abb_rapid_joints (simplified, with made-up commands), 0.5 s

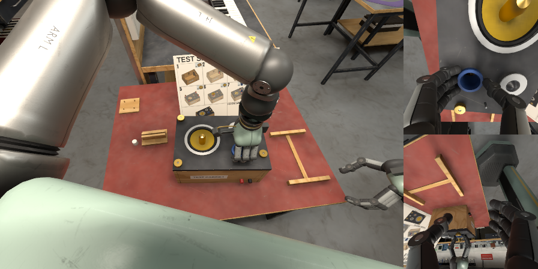R joints 112 91 -119 113 -73 30 -73, 363 -371 964, -6 57 -82, -99 -11 -1, 70, tips 0 -45 145, 23 44 147, 0 43 147, -23 43 147. L joints 109 3 -110 108 -66 12 31, 408 -45 962, 0 0 -100, 96 28 0, 46, tips 0 32 146, 23 -27 147, 0 -32 147, -23 -26 147. Torso joints 760. Base. Camera 121 13 1472, 52 12 -85, 23 -97 0
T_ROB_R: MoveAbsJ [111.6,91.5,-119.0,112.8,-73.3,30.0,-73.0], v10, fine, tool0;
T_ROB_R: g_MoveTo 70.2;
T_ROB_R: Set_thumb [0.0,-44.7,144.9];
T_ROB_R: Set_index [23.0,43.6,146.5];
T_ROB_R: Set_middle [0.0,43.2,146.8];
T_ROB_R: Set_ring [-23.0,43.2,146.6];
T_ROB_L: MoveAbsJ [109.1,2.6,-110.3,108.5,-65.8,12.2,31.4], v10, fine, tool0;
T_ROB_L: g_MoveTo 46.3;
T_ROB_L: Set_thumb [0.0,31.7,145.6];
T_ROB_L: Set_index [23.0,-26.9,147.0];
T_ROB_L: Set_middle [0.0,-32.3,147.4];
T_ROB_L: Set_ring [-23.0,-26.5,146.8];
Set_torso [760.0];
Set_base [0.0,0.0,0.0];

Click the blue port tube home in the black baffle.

T_ROB_R: MoveAbsJ [111.6,91.6,-119.0,112.8,-73.4,30.0,-73.0], v10, fine, tool0;
T_ROB_R: g_MoveTo 70.9;
T_ROB_R: Set_thumb [0.0,-44.6,145.4];
T_ROB_R: Set_index [23.0,43.2,146.5];
T_ROB_R: Set_middle [0.0,43.3,146.8];
T_ROB_R: Set_ring [-23.0,43.7,146.6];
T_ROB_L: MoveAbsJ [109.1,2.5,-110.4,108.6,-65.8,11.9,31.6], v10, fine, tool0;
T_ROB_L: g_MoveTo 28.8;
T_ROB_L: Set_thumb [0.0,-1.9,131.6];
T_ROB_L: Set_index [23.0,-12.1,142.2];
T_ROB_L: Set_middle [0.0,-8.1,140.6];
T_ROB_L: Set_ring [-23.0,-10.6,141.5];
